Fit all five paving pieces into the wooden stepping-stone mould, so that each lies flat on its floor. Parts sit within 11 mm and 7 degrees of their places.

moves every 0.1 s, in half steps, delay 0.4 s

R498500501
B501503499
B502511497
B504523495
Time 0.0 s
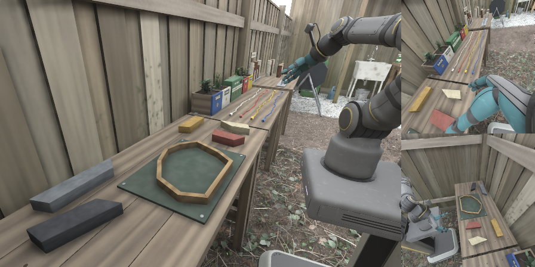C524 R579526450421561511543542580081t513490603i518589604m503590605e609498345

B506534493
B509545490
B511553488
B512560486
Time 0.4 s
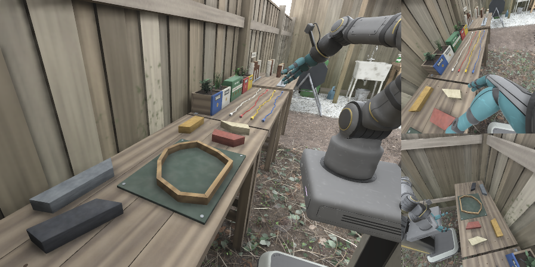C524 R578526448421560511544543579081t513490603i518589604m503590605e608498343

B513564485
R498500501 B513568485
B513568485
B513567485
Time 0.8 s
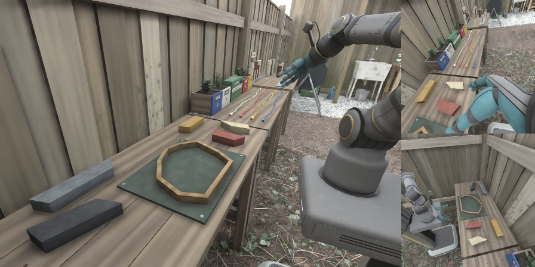C524 R570526433421560513546542578081t513490603i518589604m503590605e598498329

B513563485
B512558486
B510551488
B508542491
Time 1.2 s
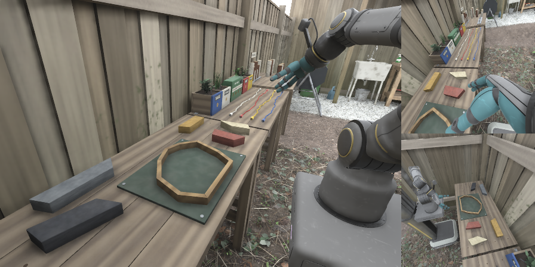C524 R557526411422561517549542576081t513490603i518589604m503590605e581498306

B506531493
B504520495
hold
hold
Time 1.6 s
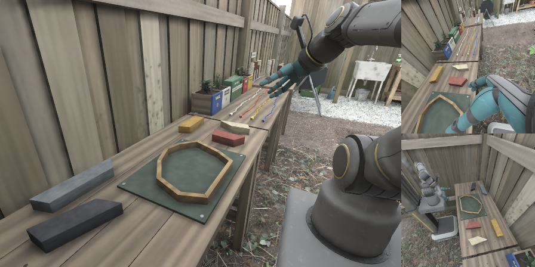C524 R546526393423561520552542574081t513490603i518589604m503590605e565498287

hold
hold
hold
hold
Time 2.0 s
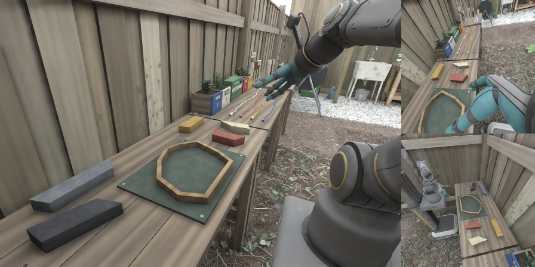C524 R542526388423561521553542574081t513490603i518589604m503590605e558498280

hold
R499502504500500497500
R497506509500498494500
R496518521501492487500
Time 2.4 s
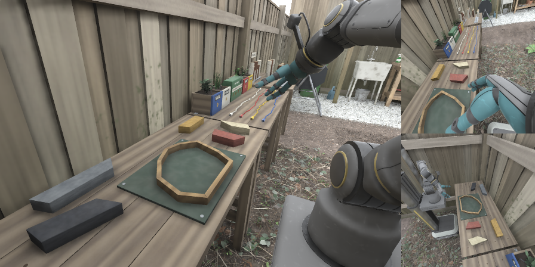C524 R543526388423561521553542574081t513490603i518589604m503590605e559498280

R492530537502486477500t500502501i500498501m500497500
R487546554502478463500t500505501i500495501m500495500
R480556567502472455500m500495500
R472562573500466448500t500506500i500495500m500495500
R465566574499462446500t500502500i500499500m500499500
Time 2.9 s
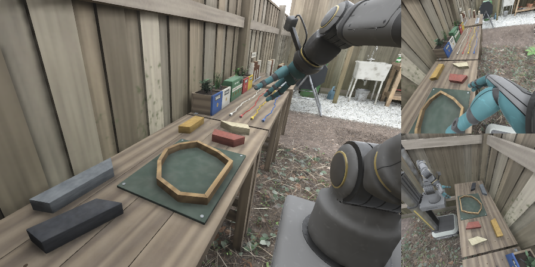C524 R542528390425564519553540575081t513490603i518589604m503590605e559497281

R456564569499460446500t500510501i500494501m500497500
R446562562497458448500t500501500i500499500
R438558554496458452500t500507501i500495501
R429554545495458456500t500497499i500501499
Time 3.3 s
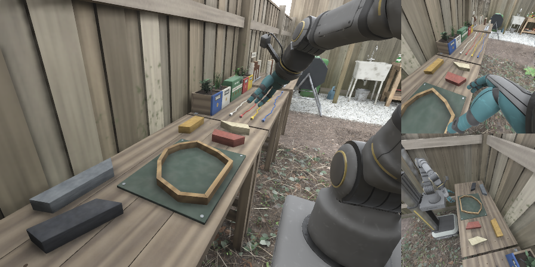C524 R540538400442581508549526583075t513496604i518583605m503584605e560489293

R424550536494458463500
R421542527494458469500
R414532520494460475500t500498500i500501500
R404528516495458479500
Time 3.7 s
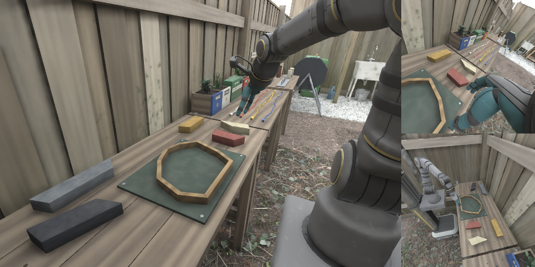C524 R532549409469595495534516593067t513501605i518579606m503582605e560483311

R394532509497458483500
R385536501497456483500
R380536490497456489500
R375530480498456493500
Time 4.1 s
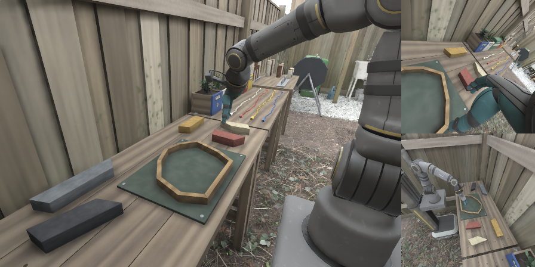C524 R519556413489598486513516598071t513497604i518581605m503582605e569481333

R371528473499458499500
R366524466502458504500e440546554
R362522459503456508500e439546544
R362520454507456513500e438544532
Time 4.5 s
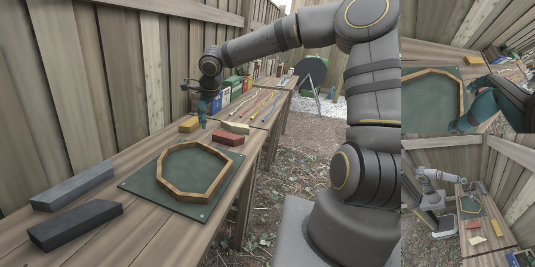C524 R501561413501598482490518598071t513497604i518581605m503582605e571488355

R360520447509456517500e435540521
R359520442512458520500e435538513
R359520437515458525500e434536506
R358520431518458528500e435534499
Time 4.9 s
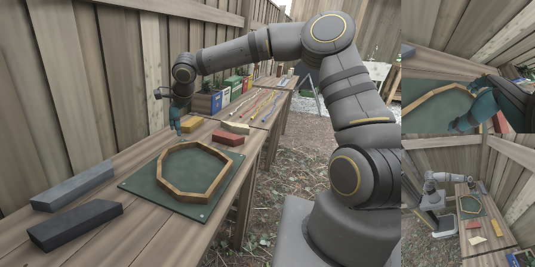C524 R482565408504598483469518594071t513497604i518581605m503582605e562496365

R363522427522458529500e435532490
R367524422523458531500e433530483
R372528419526460531500e432530476
R381530419528462529500e432534473
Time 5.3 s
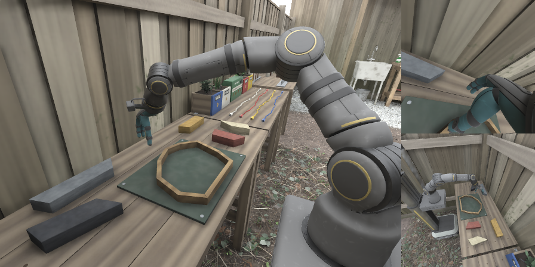C524 R455569398497599491443506582071t513497604i518581605m503582605e550503368

R395532427523466519500
R410534441516472504500
R428532465505482489500
R446534484498490476500
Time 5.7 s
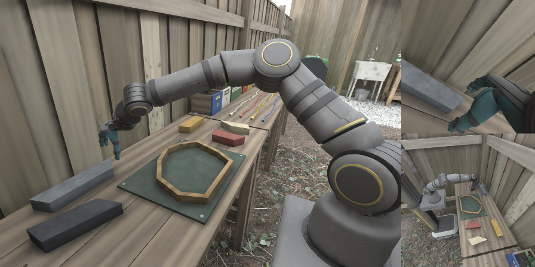C524 R432573385482598502426485566071t513497604i518581605m503582605e539509366

R462530497491494469500
R473528502489496468500
R485522505490498473500
R493516504494500480500
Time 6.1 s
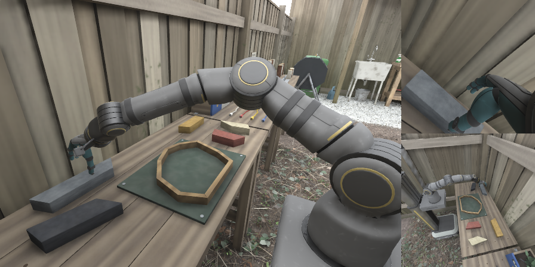C524 R417579376480598507417480553071t513497604i518581605m503582605e527517361

hold
hold
hold
hold
